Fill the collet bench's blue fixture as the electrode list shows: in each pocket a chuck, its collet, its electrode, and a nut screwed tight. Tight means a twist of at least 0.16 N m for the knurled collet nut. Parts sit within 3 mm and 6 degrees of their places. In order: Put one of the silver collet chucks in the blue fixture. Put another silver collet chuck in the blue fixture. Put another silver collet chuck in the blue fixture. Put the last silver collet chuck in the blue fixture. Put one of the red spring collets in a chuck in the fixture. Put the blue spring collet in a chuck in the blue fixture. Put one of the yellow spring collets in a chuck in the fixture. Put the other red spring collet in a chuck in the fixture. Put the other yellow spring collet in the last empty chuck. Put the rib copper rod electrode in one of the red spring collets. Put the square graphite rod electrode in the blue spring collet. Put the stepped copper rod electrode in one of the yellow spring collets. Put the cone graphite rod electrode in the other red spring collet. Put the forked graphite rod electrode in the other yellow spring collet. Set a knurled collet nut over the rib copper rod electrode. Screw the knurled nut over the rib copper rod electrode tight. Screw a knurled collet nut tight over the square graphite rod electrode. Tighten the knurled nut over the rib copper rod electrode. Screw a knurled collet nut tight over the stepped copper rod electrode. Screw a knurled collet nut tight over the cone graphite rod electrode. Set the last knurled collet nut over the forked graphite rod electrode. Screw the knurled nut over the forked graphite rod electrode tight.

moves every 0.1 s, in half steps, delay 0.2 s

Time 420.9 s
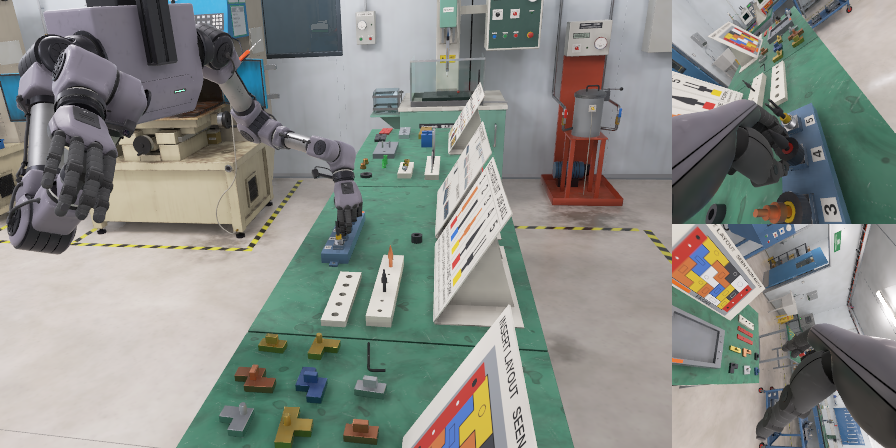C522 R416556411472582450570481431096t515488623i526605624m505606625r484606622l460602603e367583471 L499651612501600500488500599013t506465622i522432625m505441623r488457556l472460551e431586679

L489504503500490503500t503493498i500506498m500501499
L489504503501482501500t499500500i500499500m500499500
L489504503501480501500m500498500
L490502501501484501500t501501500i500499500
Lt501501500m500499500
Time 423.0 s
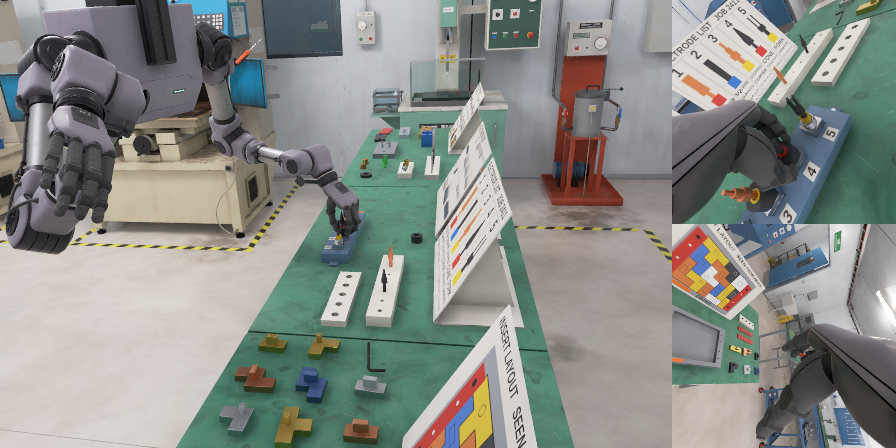C522 R416556411472582450570481431096t515488623i526605624m505606625r484606622l460602603e366583471 L497652612499600499415500553032t515475624i523428625m505428625r489460565l473463559e407596666

L501502501501504499500i500505500m500505500
Lt500494499i500504499m500503499l500500499
L499502501500504500500t501481495i499509498m500508497r500500497l500500498
Lt503470490i499514495m500513494l500500497
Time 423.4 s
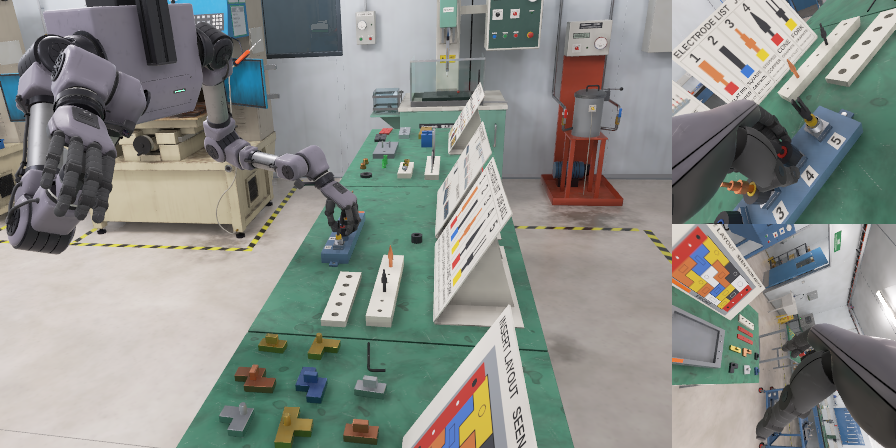C522 R416556411472582450570481431096t515488623i526605624m505606625r484606622l460602603e367583471 L497652612500600500414500551031t515478624i522432625m505432625r489460566l473462560e407596665

L499500501t503469489i499516495m500514494r500500497
Lt503470489i499517495m500516494r500500497l500500498
Lr500500497l500500498
Ll500500498
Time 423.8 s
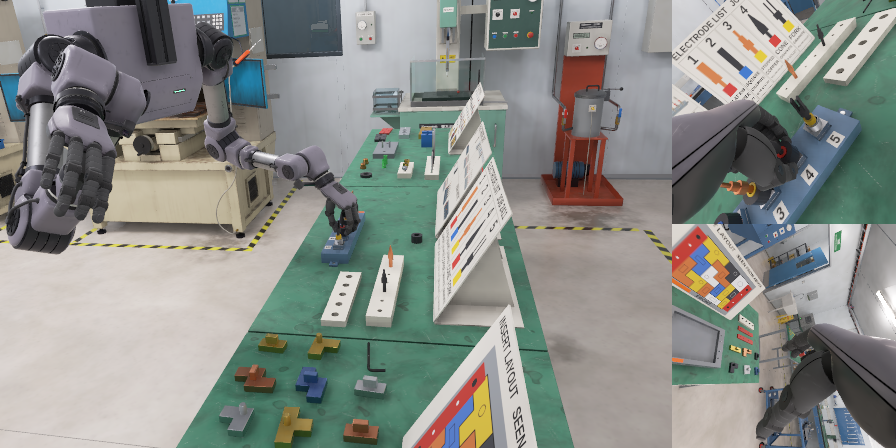C522 R416556411472582450570481431096t515488623i526605624m505606625r484606622l460602603e367583471 L497652612500600500415500553024t515473624i522433625m505433625r489460563l473462557e407596666

Lr500500497l500500498
hold
Lr500499497l500499498
L500500503
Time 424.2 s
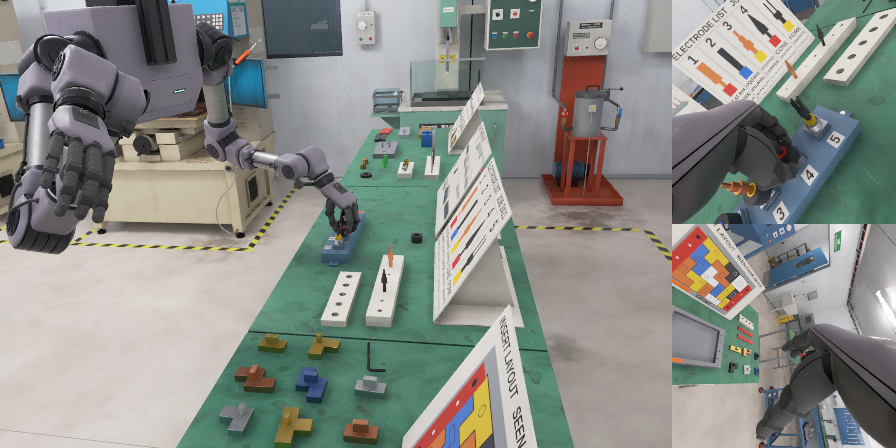C522 R416556411472582450570481431096t515488623i526605624m505606625r484606622l460602603e367583471 L497652612500600500415500553024t515473624i522434625m505434625r489460559l473462555e407596666

hold
Lr500499499l500499498
hold
L499500501500510500500
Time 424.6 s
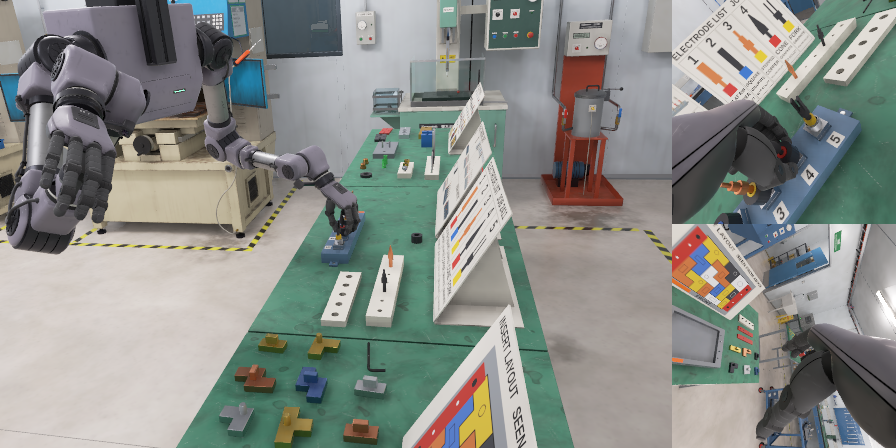C522 R416556411472582450570481431096t515488623i526605624m505606625r484606622l460602603e367583471 L497652612500600500415500553024t515473624i522434625m505434625r488459557l473461553e407596666

L500500503500532500500i499517494r500499499l500499499
L500500503501546501500
L500500503501552501500
L499500501500540500500
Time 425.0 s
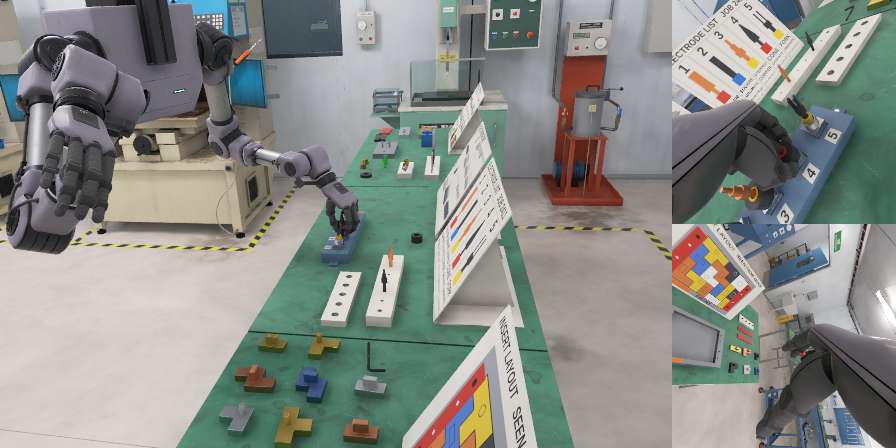C522 R416556411472582450570481431096t515488623i526605624m505606625r484606622l460602603e367583471 L497652613500600500427500568024t518472624i522433625m505434625r488457556l472460551e412593672

L497500500499522501500t497470488m500513494
hold
hold
hold
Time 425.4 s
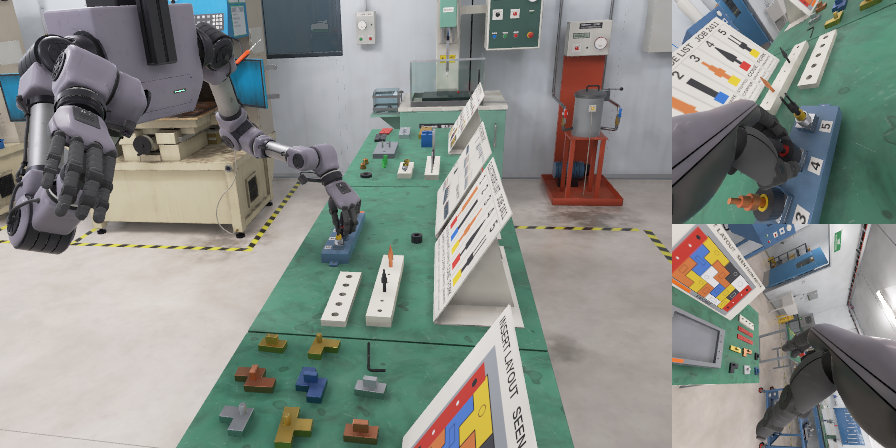C522 R416556411472582450570481431096t515488623i526605624m505606625r484606622l460602603e367583471 L498652613500600500440500580023t517472624i522432625m505436624r488457556l472460551e417590676

L494500500500514500500
L494500500500528500500
L496500499499534501500t500472489i498520493
L494500497499534501500
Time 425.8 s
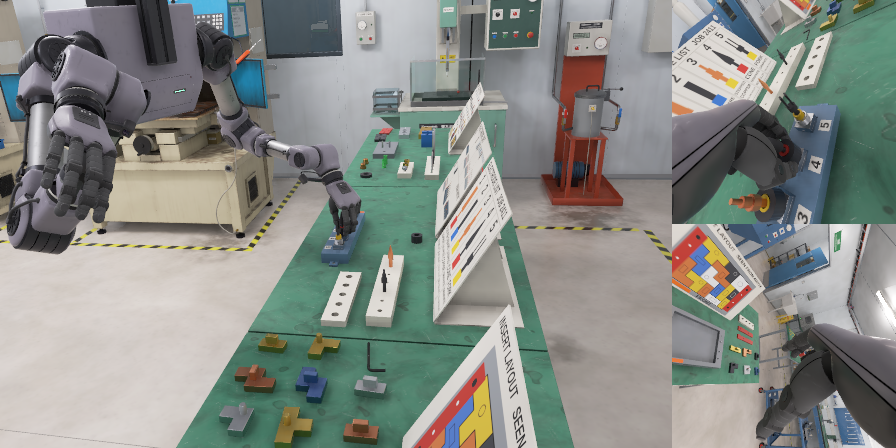C522 R416556411472582450570481431096t515488623i526605624m505606625r484606622l460602603e367583471 L498652613501600501448500585023t516471623i522431625m505436624r488457556l472460551e420588678

L492500497499522501500
L492500497i498522493m500510495
L490500496500504503500
hold
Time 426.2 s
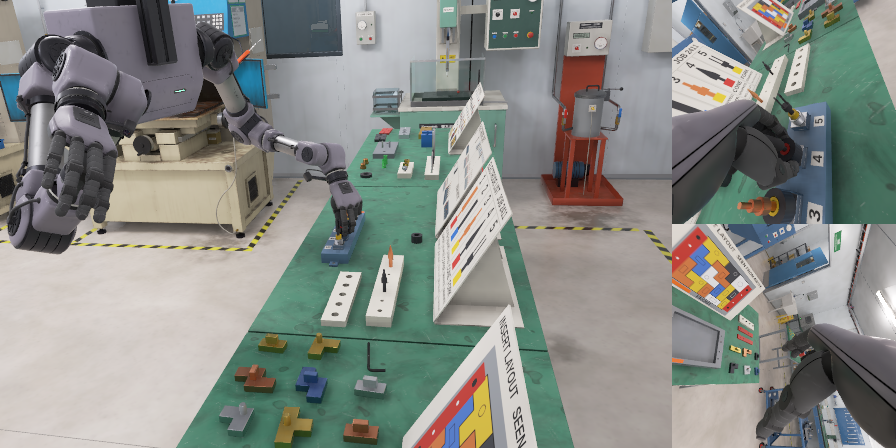C522 R416556411472582450570481431096t515488623i526605624m505606625r484606622l460602603e367583471 L499652613501600500461500592023t518472623i523430626m505437624r488457556l472460551e424586680

Li498522492m500506497
hold
L490502499499500501500t504482494i499516495m500504498
L490502499500490503500t501495499i500505499m500501500
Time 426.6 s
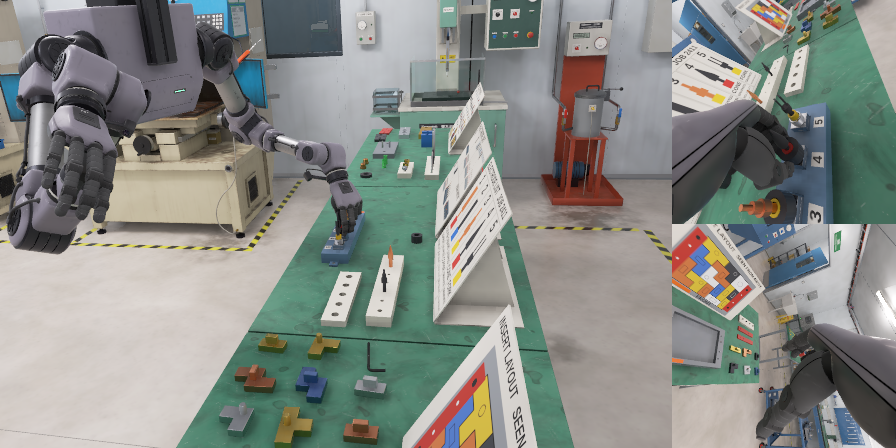C522 R416556411472582450570481431096t515488623i526605624m505606625r484606622l460602603e367583471 L498651613501600500461500592019t512469623i522431625m505440623r488457556l472460551e424587680

L490502499500482503500t500501500i500499500m500499500
L492502497501482501500
L493502499500488500500t501501500i500499500m500499500
L493502499499492501500i500499500
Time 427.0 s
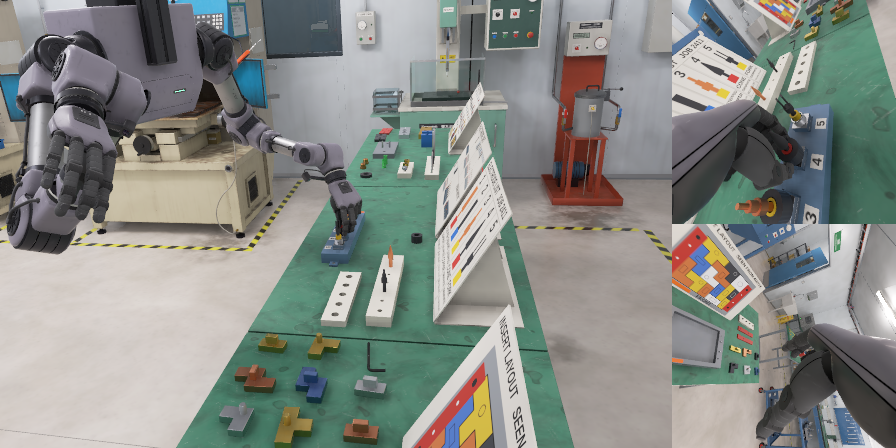C522 R416556411472582450570481431096t515488623i526605624m505606625r484606622l460602603e367583471 L498651613500600500452500588022t511471623i523429625m505437623r488457556l472460551e421588679

Lt501503500i500497500m500497500
Lt502509501i501493500m500491501r500501503l500501503
Lt504513501i501492500m500486501r500501505l500501504
L499500499t503509501i500495500m500486501r500501505l500501504
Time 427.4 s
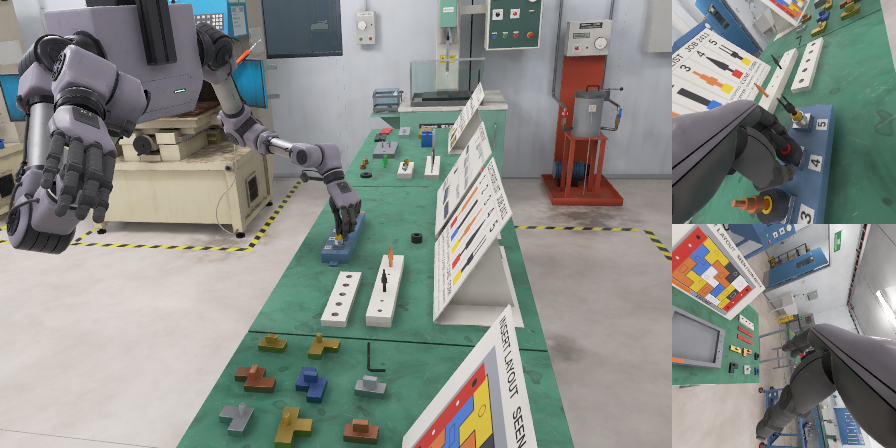C522 R416556411472582450570481431096t515488623i526605624m505606625r484606622l460602603e367583471 L497652613500600500449500586030t512474623i523426626m505433624r488458556l472460551e420588678

Li500499500m500491501r500501506l500501505
Li500502500m500499501r500501505l500501504
Lm500503501r500501504l500501504
L500496500i500502500m500504500
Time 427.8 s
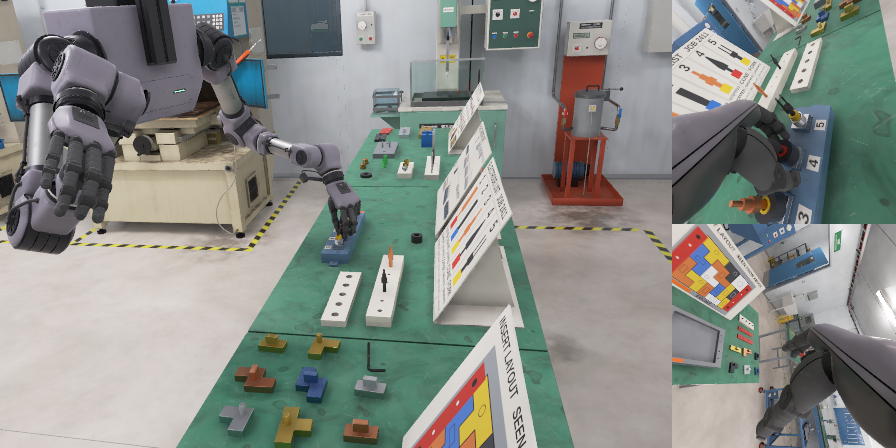C522 R416556411472582450570481431096t515488623i526605624m505606625r484606622l460602603e367583471 L497652613500600500449500586048t514483624i523422626m505420625r489459564l473462557e420588678

L500482500t501499500
L500466500r500500501
L501442501
L510426501
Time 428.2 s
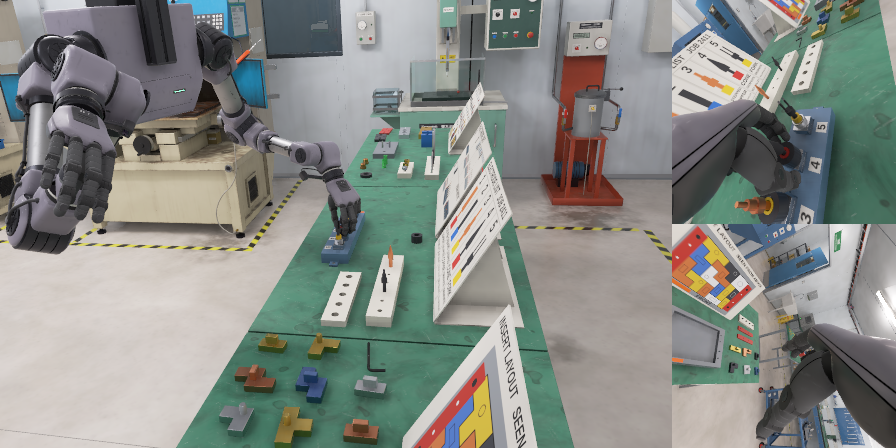C522 R416556411472582450570481431096t515488623i526605624m505606625r484606622l460602603e367583471 L497648613500600500449500586044t515483624i523424626m505424625r489460565l473462559e421586681

L542436503
L576458506500498500500
L599482508500496500500
L609498510500494500500
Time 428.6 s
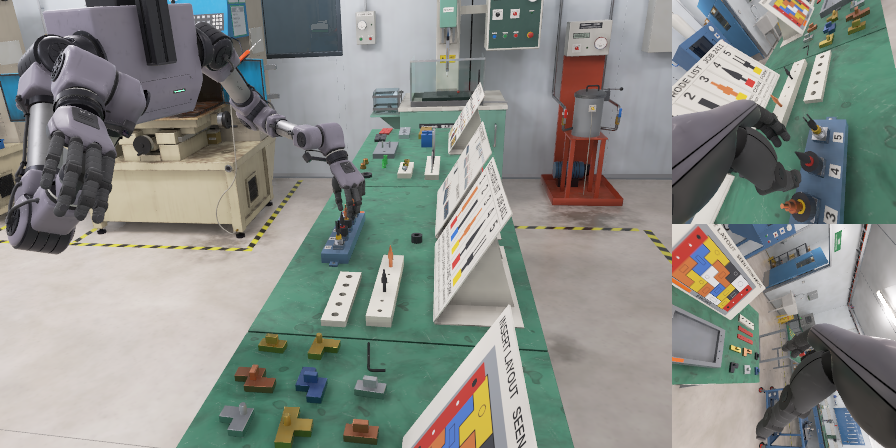C522 R416556411472582450570481431096t515488623i526605624m505606625r484606622l460602603e367583471 L506635614500600500449500586044t515483624i523424626m505424625r489460566l473462559e434576688

L613510511500494500500
L612520510501494499500
L606530510501494499500
L599540508501492499500
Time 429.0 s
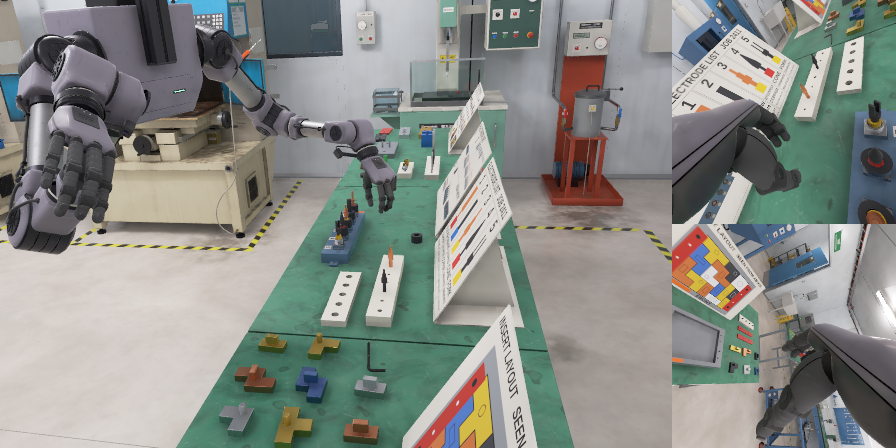C522 R416556411472582450570481431096t515488623i526605624m505606625r484606622l460602603e367583471 L530637616499600500445500584044t515483624i523424626m505424625r489460566l473462559e447583675

L588552508501492499500
L571560506501494499500
L545562503501494499500
L525556503501494499500
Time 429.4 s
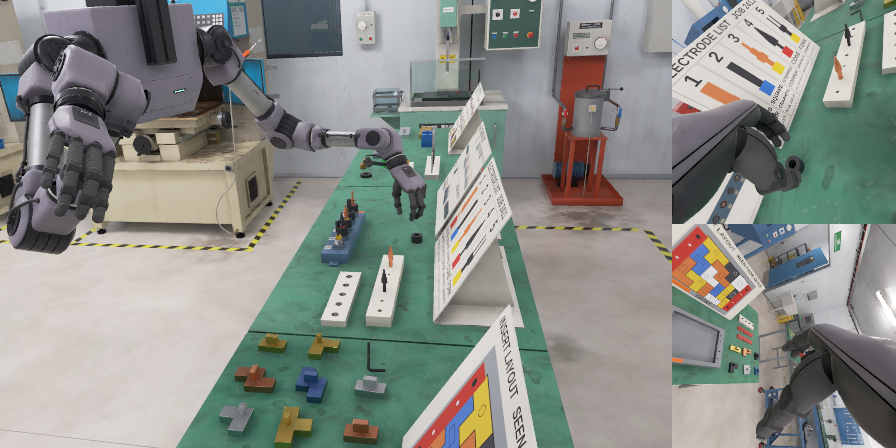C522 R416556411472582449570481431096t515488623i526605624m505606625r484606622l460602603e367583471 L549647617499600499441500581044t515483624i523424626m505424625r489460566l473462559e459588657

L510544501
L503528500503496497500
L500514500
L499506501
